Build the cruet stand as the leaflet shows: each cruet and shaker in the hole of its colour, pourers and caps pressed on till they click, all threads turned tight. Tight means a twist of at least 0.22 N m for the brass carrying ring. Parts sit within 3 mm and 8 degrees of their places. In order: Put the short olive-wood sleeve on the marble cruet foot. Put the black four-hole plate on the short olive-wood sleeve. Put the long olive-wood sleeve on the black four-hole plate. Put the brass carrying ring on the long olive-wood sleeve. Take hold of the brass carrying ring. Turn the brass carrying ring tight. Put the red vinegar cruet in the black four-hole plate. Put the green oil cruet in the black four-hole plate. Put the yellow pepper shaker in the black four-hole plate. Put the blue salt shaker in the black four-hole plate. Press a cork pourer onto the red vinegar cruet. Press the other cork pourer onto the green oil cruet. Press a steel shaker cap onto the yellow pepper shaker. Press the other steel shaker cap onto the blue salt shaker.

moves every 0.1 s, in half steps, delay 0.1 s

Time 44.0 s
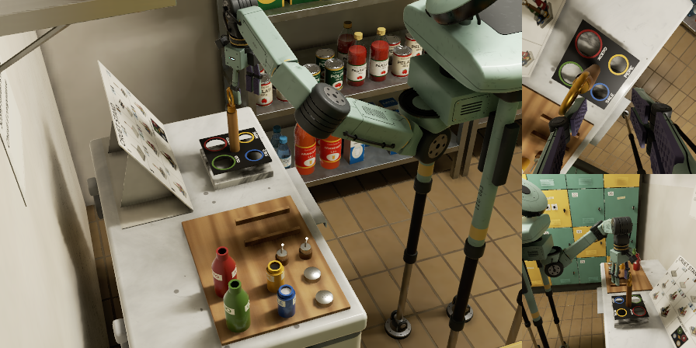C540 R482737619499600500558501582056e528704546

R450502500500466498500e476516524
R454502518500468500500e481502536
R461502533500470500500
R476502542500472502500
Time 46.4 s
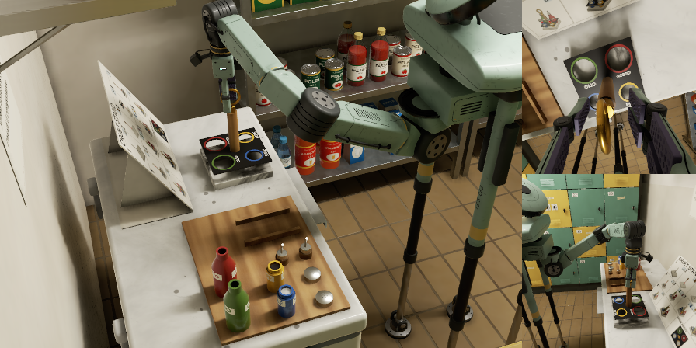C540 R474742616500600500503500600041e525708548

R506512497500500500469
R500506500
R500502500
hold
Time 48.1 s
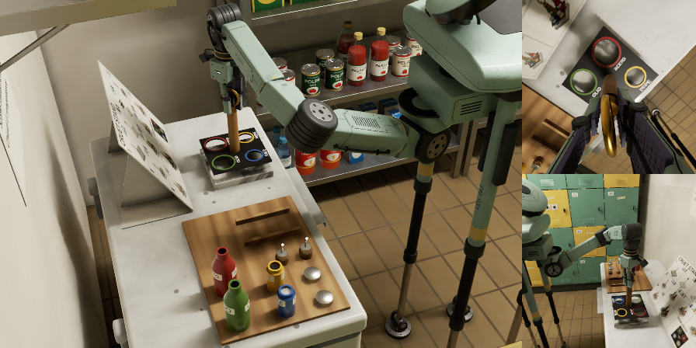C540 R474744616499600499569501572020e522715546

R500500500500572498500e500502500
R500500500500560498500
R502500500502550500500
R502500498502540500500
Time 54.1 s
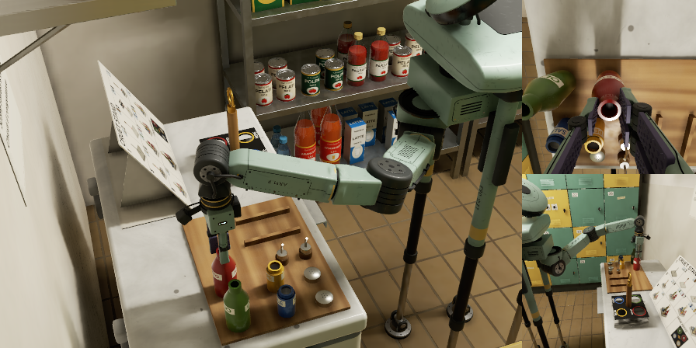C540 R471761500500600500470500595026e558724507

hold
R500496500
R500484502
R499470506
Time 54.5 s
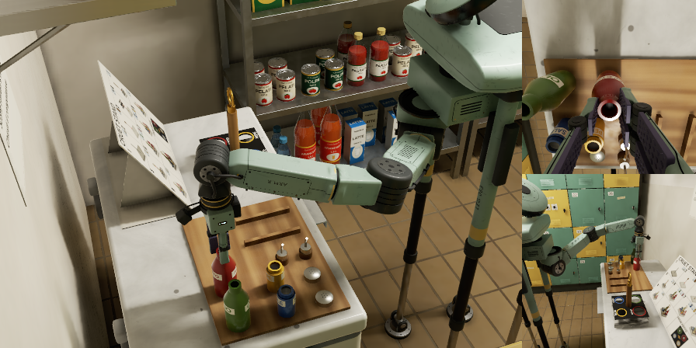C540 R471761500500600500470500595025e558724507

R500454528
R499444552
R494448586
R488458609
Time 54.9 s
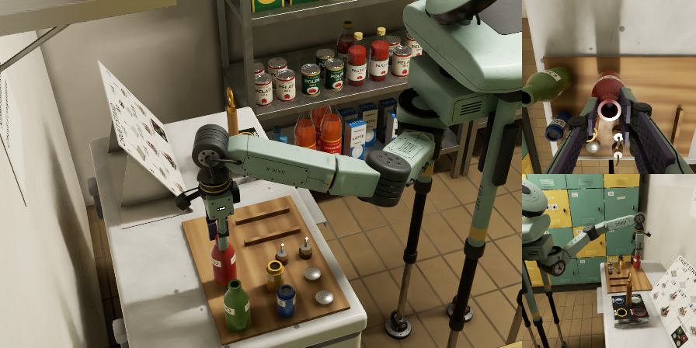C540 R471751507500600500470500595025e557718510

R485470627
R483476629
R480478631
R478480631
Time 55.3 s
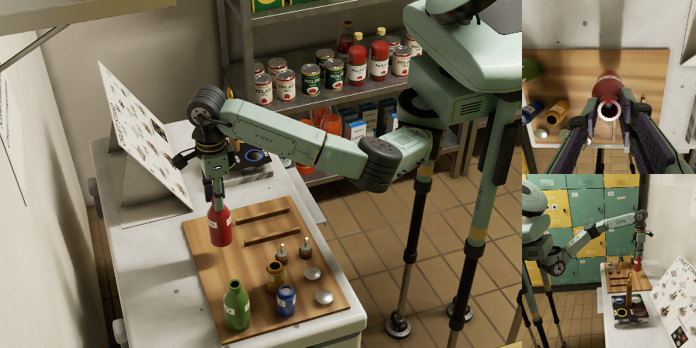C540 R468746533500600499470501595025e550714516

R477484628
R477484626
R476482630
R479482629
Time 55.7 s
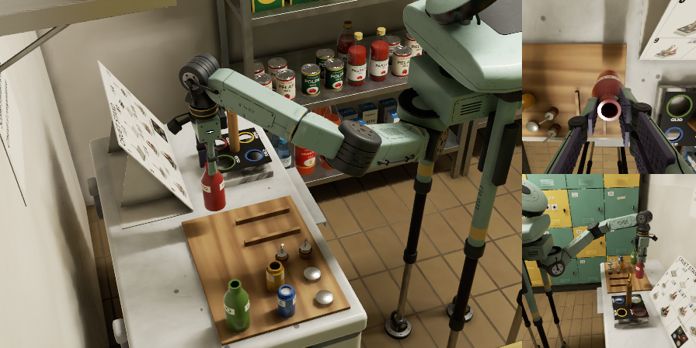C540 R463742560500600499470501596025e539710527

R482482631
R487486627
R489486629
R493488630
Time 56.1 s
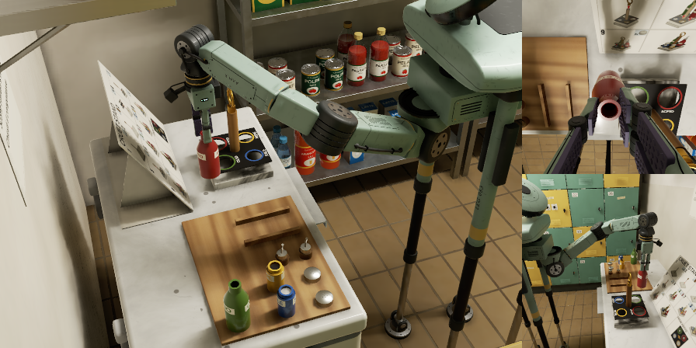C540 R459739588500600500470501595025e529707542

R501494631
R507502623
R511516607
R511528579
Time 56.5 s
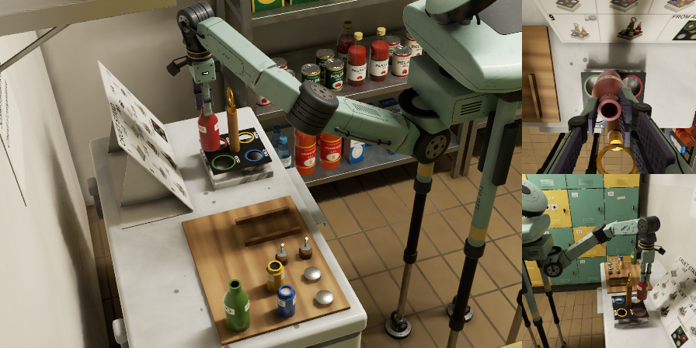C540 R459739614500600499470501596025e522706558

R510534545
R506530519
R502518504
R500506500
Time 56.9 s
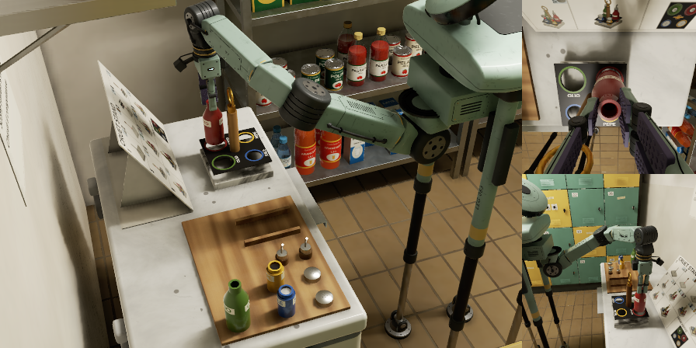C540 R461746623500600500470500596025e520708559

hold
hold
R498500498
R498504498502500500500
R498514500
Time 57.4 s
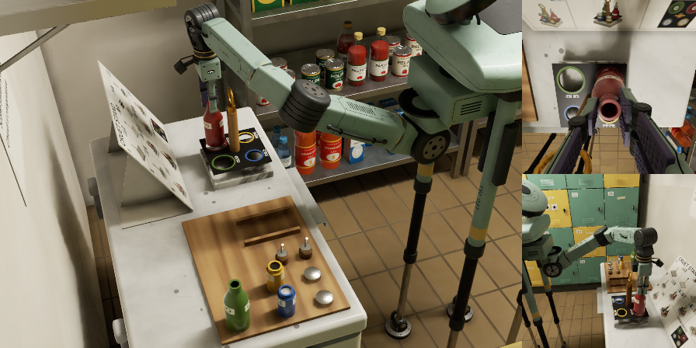C540 R460747623500600500470500596025e520709559

R500522500
R500532500
R500538500
R500534500e493522489
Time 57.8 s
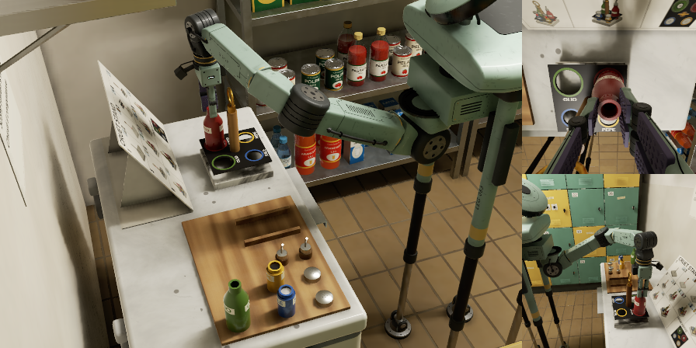C540 R460752623500600501470499595025e519712557

R500524500
R500512500
hold
hold
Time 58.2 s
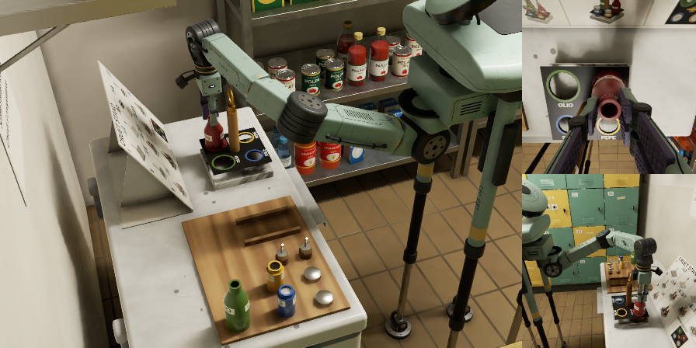C540 R460757623500600501470499595025e518714556

R502498500500500500516
hold
hold
hold
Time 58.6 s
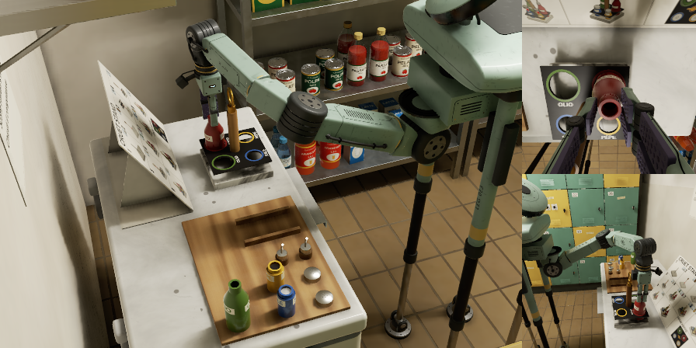C540 R461757623500600501470499595037e518714556

hold
hold
R500498500
R500480498
R501460492500500500503
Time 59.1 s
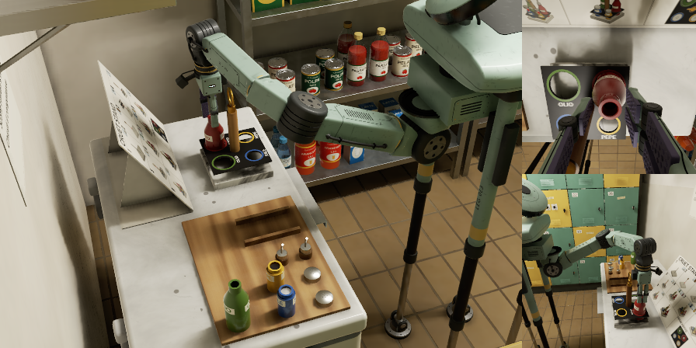C540 R460755623500600501470499595042e518713556

R505446466
R508444432
R511452397
R515466377
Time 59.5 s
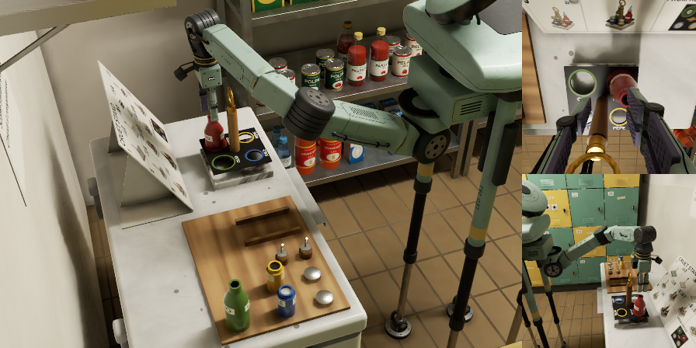C540 R462744610500600501470499595045e524709549

R516480369
R516486365
R516490367
R516492365
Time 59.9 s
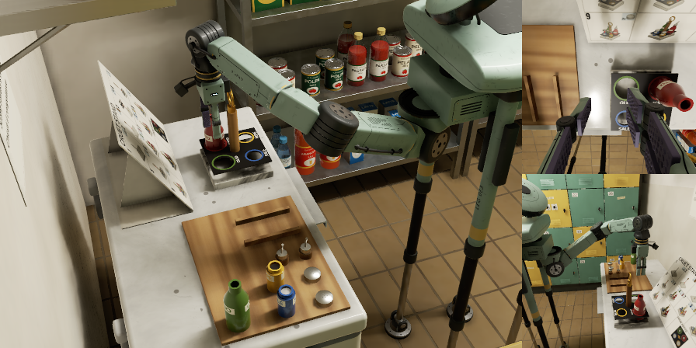C540 R465741582499600501470499595045e536708532

R518494363498500500500
R518496367
R516498367
R516498363
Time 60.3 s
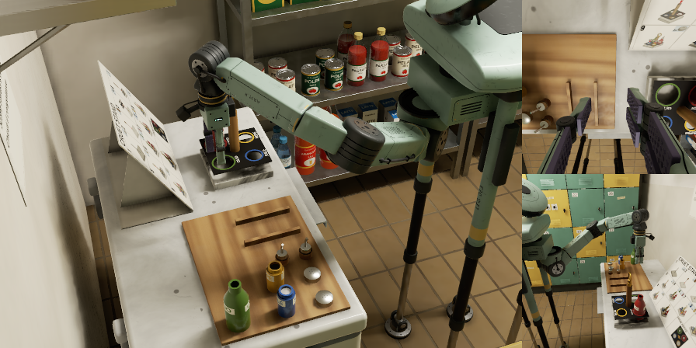C540 R469740554499600501470499596045e547710520

R516498363
R516500367
R516502363
R516504365
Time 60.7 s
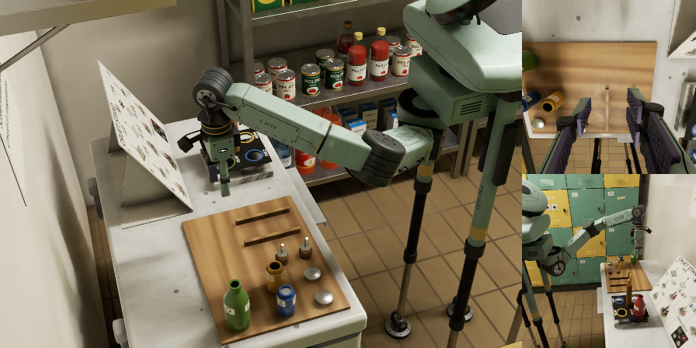C540 R473739525499600501470499596045e556713513

R516506365
R516510367
R516514365
R516520369
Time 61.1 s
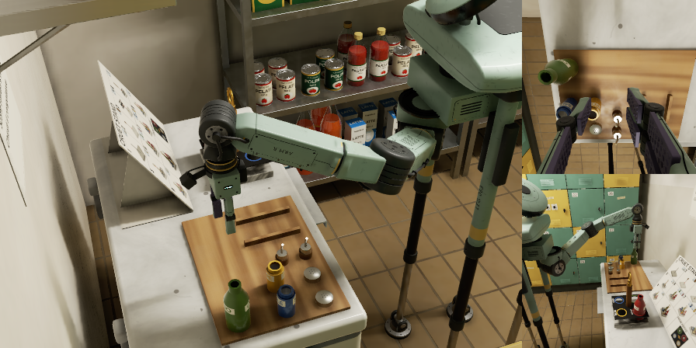C540 R477741497500600501470499596045e559715510

R514532383
R511542403
R505544442
R500540476
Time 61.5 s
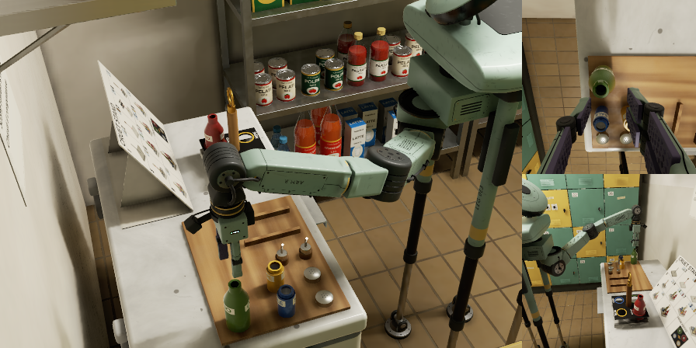C540 R479749477500600501470499595045e558720509

R499524494
hold
R498500502
hold
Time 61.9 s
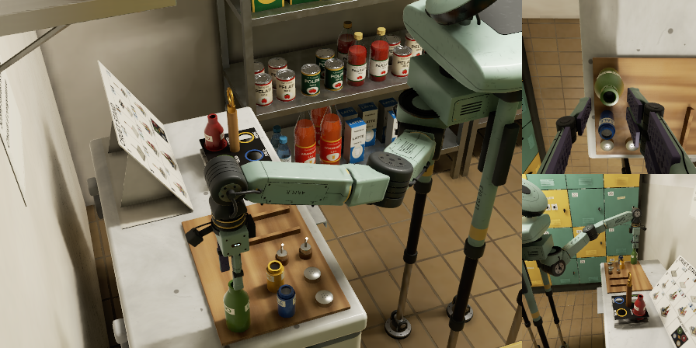C540 R479752476500600500470500596045e559721508

hold
hold
R498512500500498498500
R498526500
R498534500
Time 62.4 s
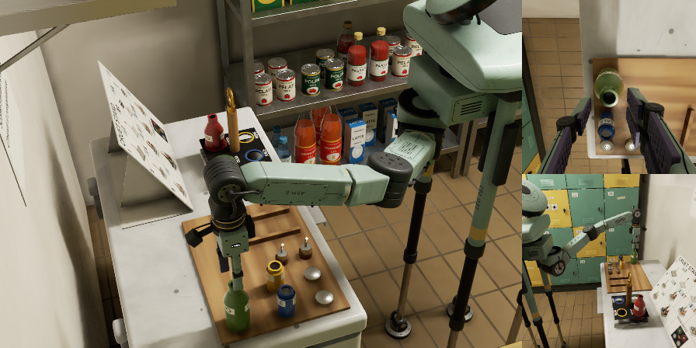C540 R479755476500600500470500595045e558722507

R500534498
R500528500
R500520500500500500470
R500510500
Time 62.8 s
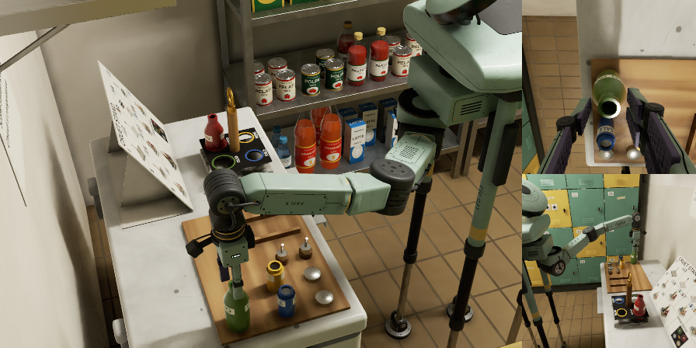C540 R479760476501600500470500595044e560725506

hold
hold
hold
hold
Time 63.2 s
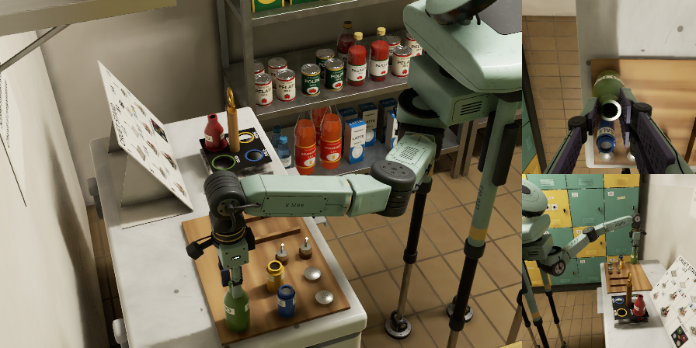C540 R479761476501600500470500595026e560725506

hold
hold
R500496500
R500484502
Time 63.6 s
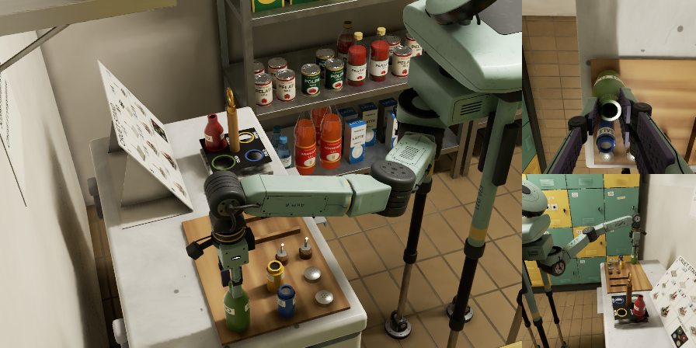C540 R479761476501600500470500595025e560725506

R499468508
R498452528
R495444554
R492446588
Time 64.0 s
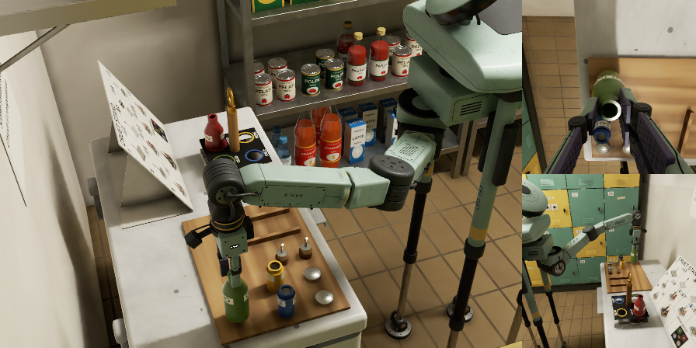C540 R478753482501600500470500595025e559721507

R490452614e505480507
R489462626e499484508
R488470631e495488510
R488476631e487484515
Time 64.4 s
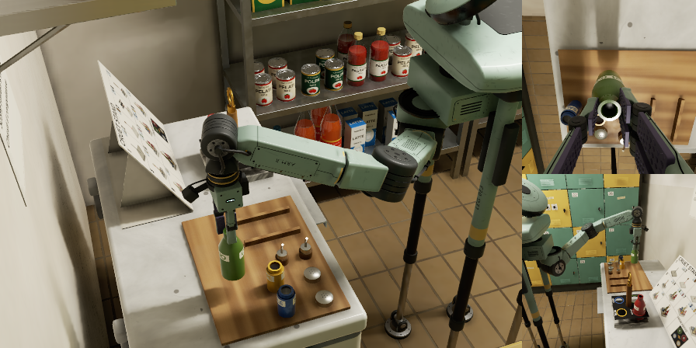C540 R476745507500600499470501595025e560717509

R486478631
R486478633
R486480633
R488482635
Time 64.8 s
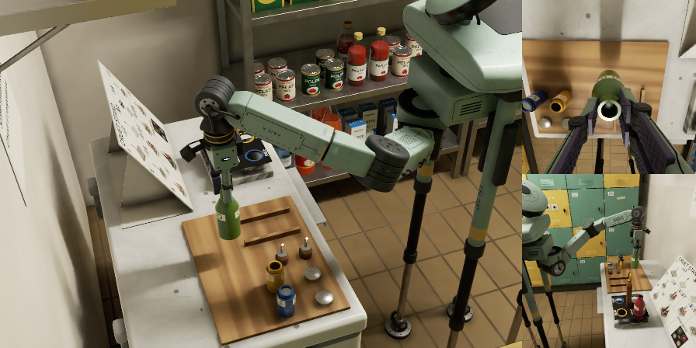C540 R473741534501600500470500595025e554713514

R488486631
R488486633
R488488635500502502500
R488490631
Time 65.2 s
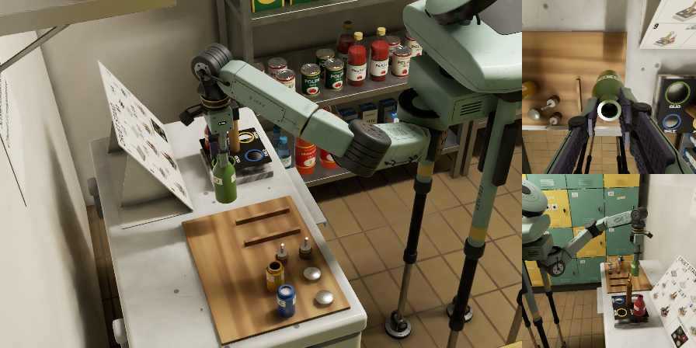C540 R470738562500600499470501595025e545709523

R488494631
R488500633
R489508628
R493520608502500500500
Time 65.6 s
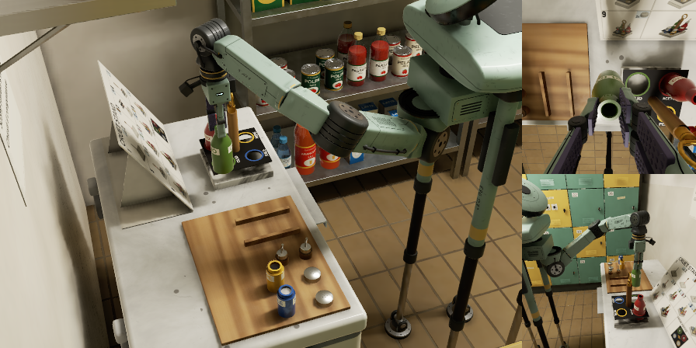C540 R468738590500600499470501596025e534706536

R495530584
R498534550
R498530522
R500518504
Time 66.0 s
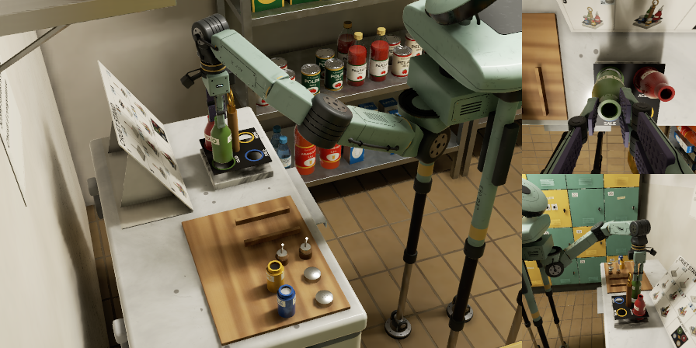C540 R467745602500600500470500595025e530707541

hold
hold
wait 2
R500502498
R498506498500500498500
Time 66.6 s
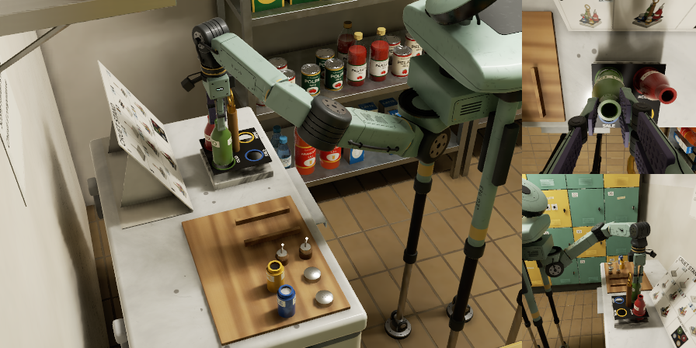C540 R467746602500600500470500595025e529708540

R498514498
R500522500e495518492
R502532500
R500540500
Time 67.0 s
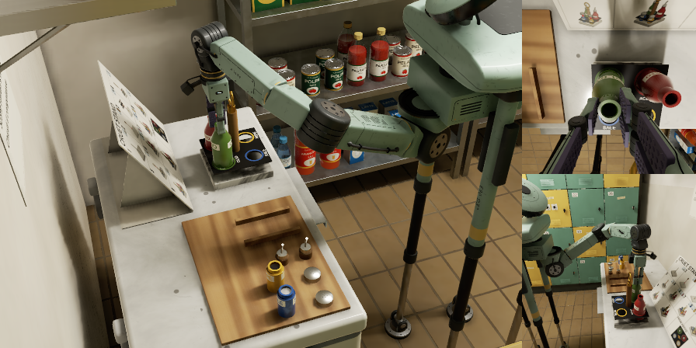C540 R467750602501600500470500596025e528711539

R500534500
R500524500
R500510500
hold
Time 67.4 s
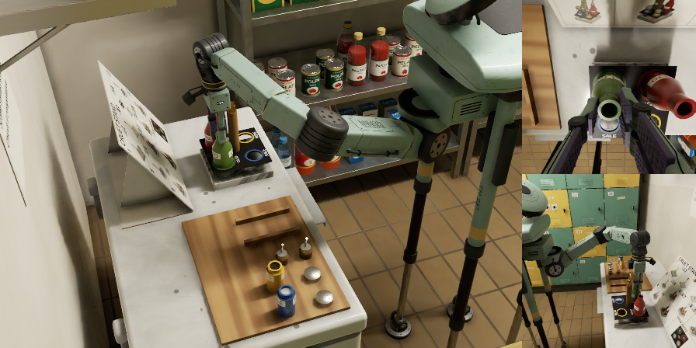C540 R467757602501600500470500595025e528713538

hold
R502500500500500500516
hold
hold
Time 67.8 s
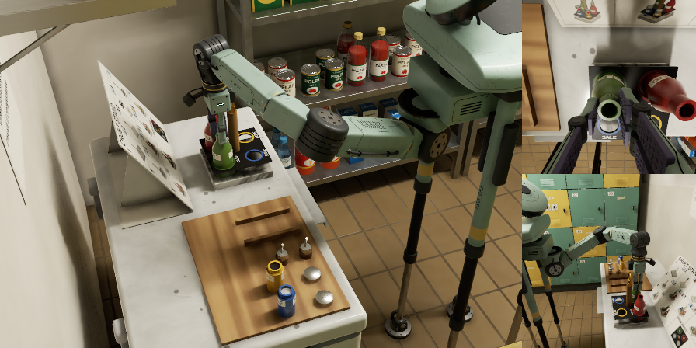C540 R467757602501600500470500595030e528713538

hold
hold
hold
R500488500
R498468498
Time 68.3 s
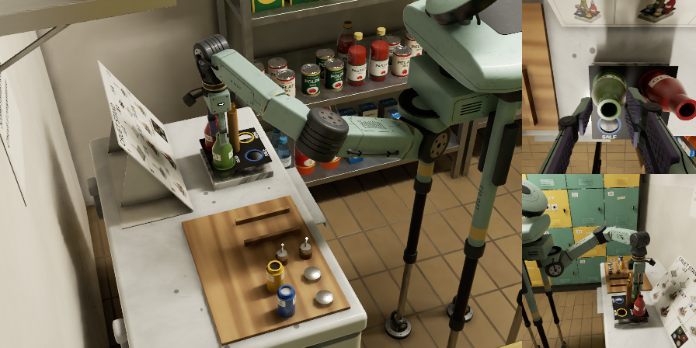C540 R467757602501600500470500595042e528713538

R504454480500500502514
R515450449
R530458412500500504500
R542476389497500508500
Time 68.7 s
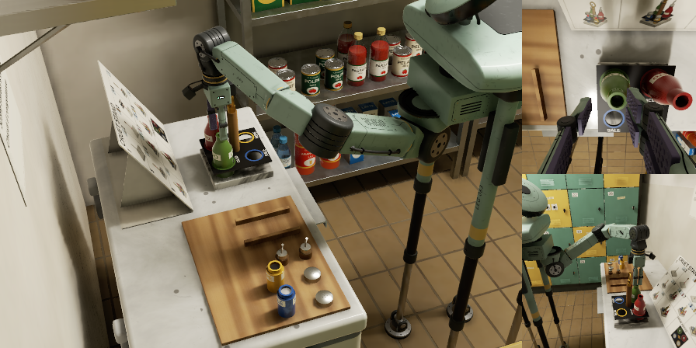C540 R469748595500600500470500595050e534709533

R549494374497500510500
R553504372495500510500
R558512371495500512500
R560516371495500512500e609532421
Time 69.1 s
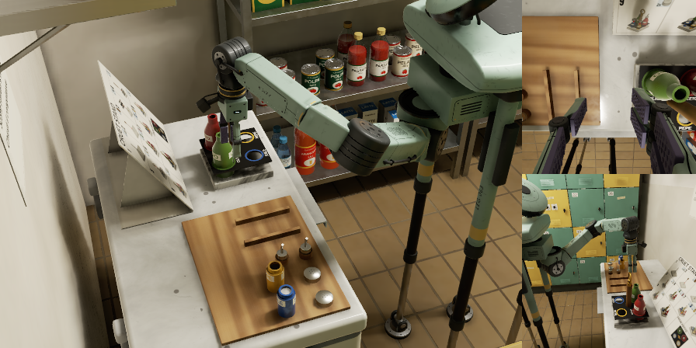C540 R480746569492600498470500596056e556711514

R559518373497500512500e609544429
R557518377497500510500
R557522375495498512500
R557524377495498512500
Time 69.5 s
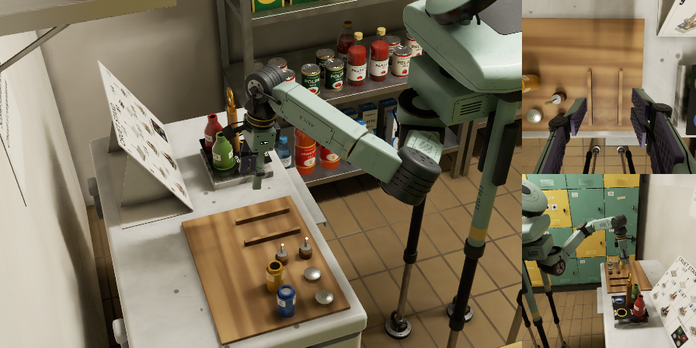C540 R492750543483598496471499596056e579720501

R555528374495500512500
R551530376495500512500
R540538383495500512500
R527546394495500512500
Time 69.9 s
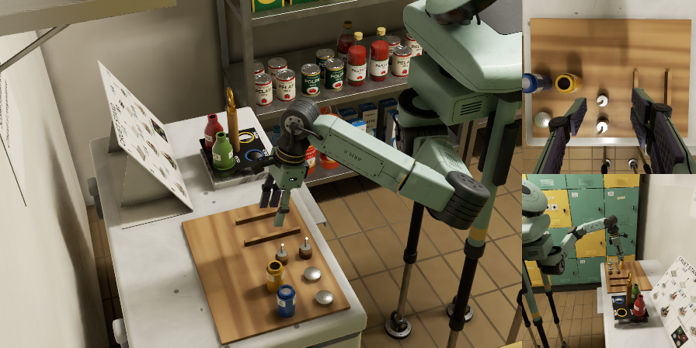C540 R503756517473596492470499595056e602732496

R513550419495500510500
R500546454
R493532483498500504500
hold
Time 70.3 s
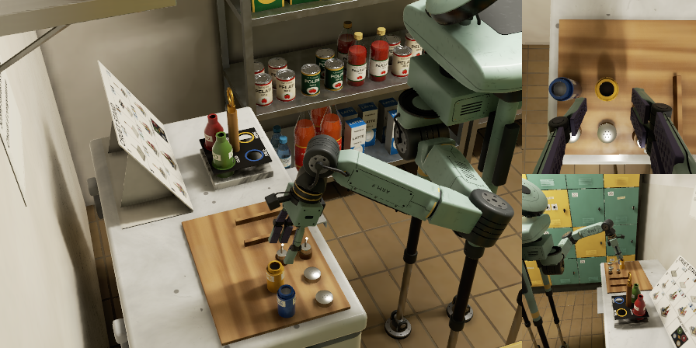C540 R505765503468594490470500596056e609741496

R500504500
hold
hold
R492516499500498498500
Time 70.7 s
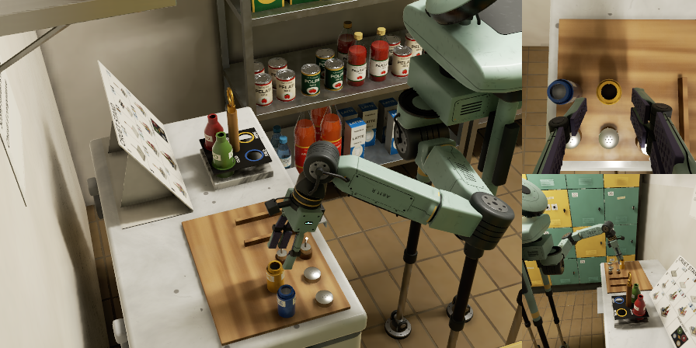C540 R505767503467594490470500595056e609741496

R486532497
R482544494
R484546495e488528497
R486538495
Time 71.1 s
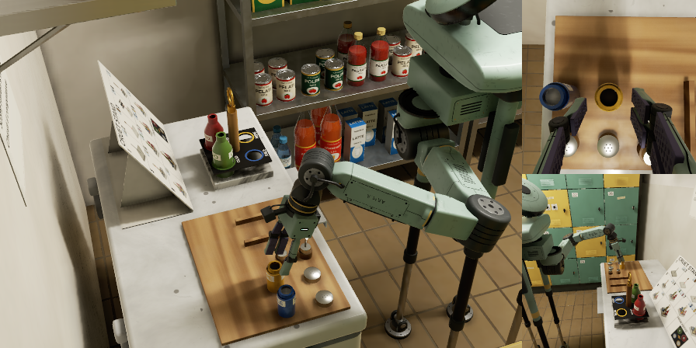C540 R503773502468594490469500595056e607745495

R490526497500500500472
R496512498
hold
R500500500
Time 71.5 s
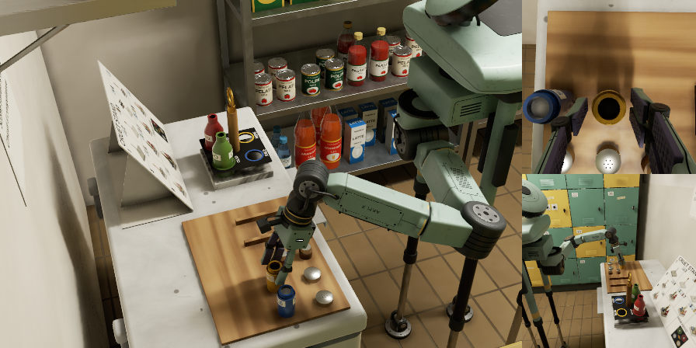C540 R501778501468594490469500595046e606747495

hold
hold
hold
hold
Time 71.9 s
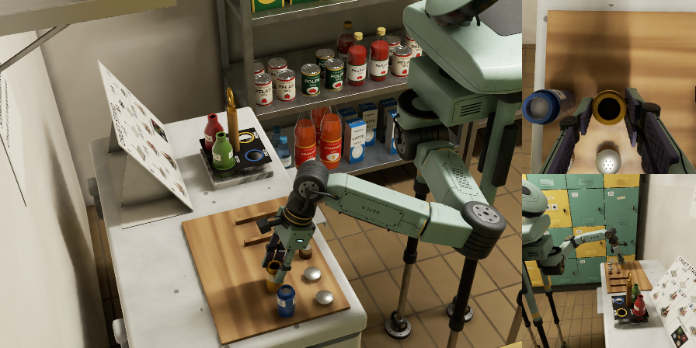C540 R501778501468594490469500595039e606747495

R500498500
R500484502
R497468506
R486450527
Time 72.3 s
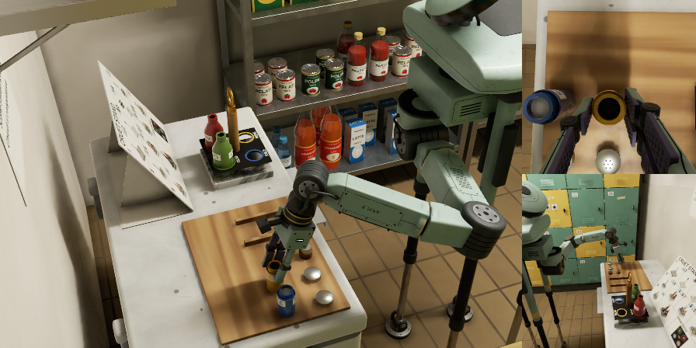C540 R501776501468594490469500595039e605745495

R475442554
R472446588
R476454614
R483466629
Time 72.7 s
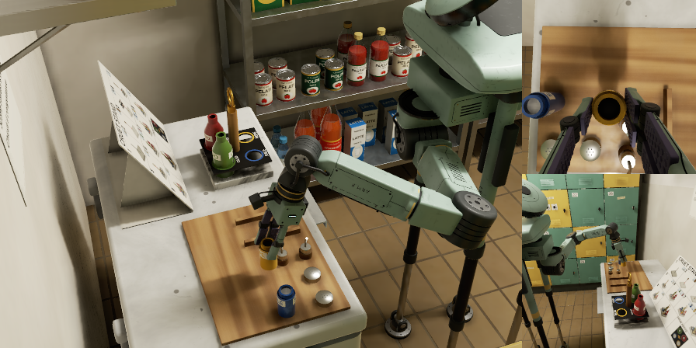C540 R496765515468594489469501595039e595736496

R488472637500502502500
R496480636e435464512
R500482639
R502486641
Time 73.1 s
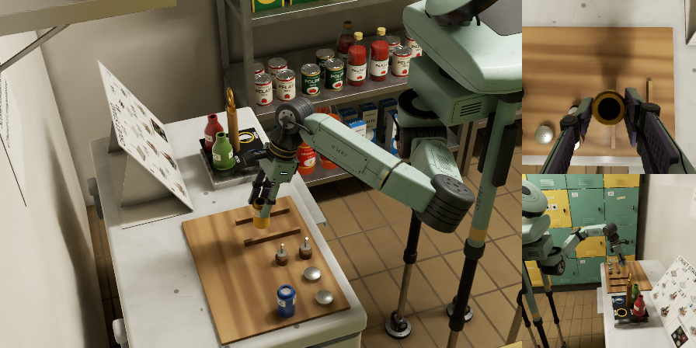C540 R494760543467594489470501595039e581726499

R502488637
R502488639
R500488639502500500500e405454556
R498488636e388480562
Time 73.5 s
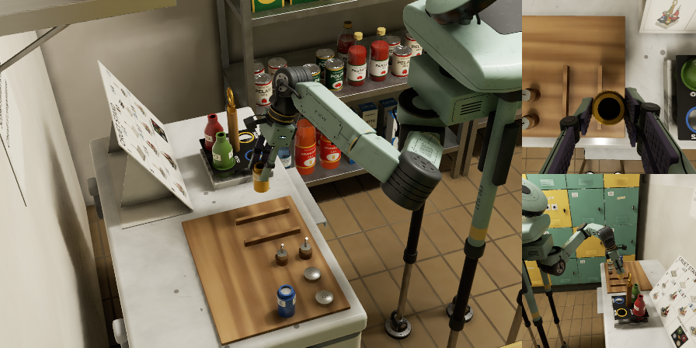C540 R494757572467594489470501595039e563715508

R496490638e387480574
R490492636e384488586
R484492635e389490597
R474496636e402486608
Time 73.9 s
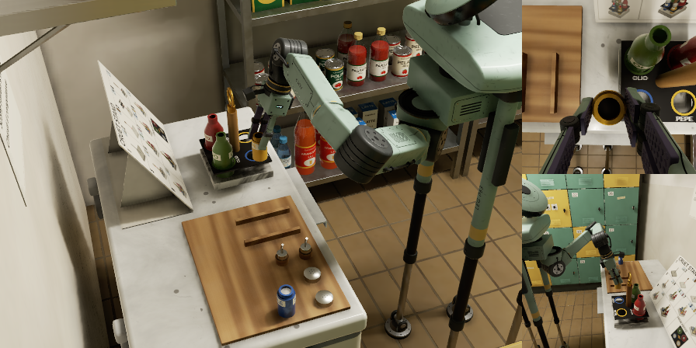C540 R493755601468594489470500595039e538712526

R465504627e414496609
R459516605e421524593
R457532579e440530571
R468540541
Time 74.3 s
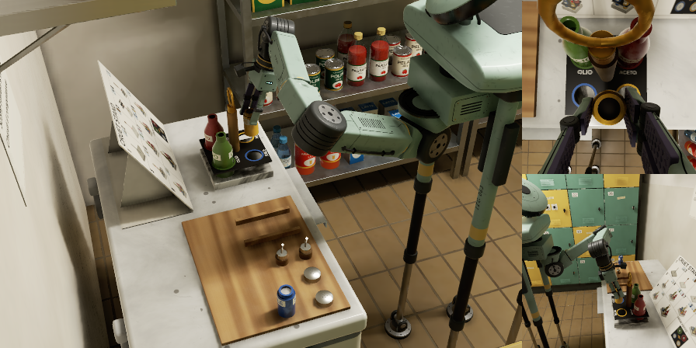C540 R485757626468594489469501595039e522714547

R484536517
R494520501
R498508498
hold
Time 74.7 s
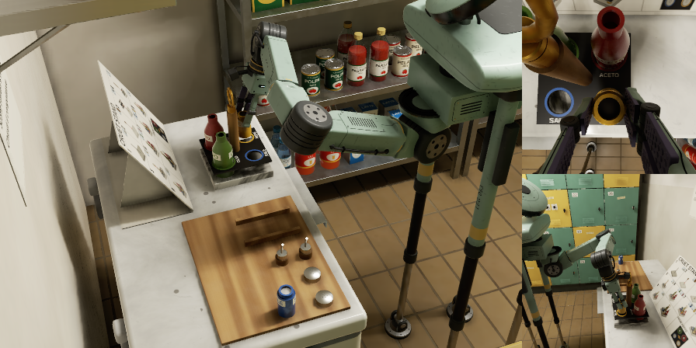C540 R482763630467594490470500595039e520716548

hold
R500502500
R500508500498500498500
R502516500
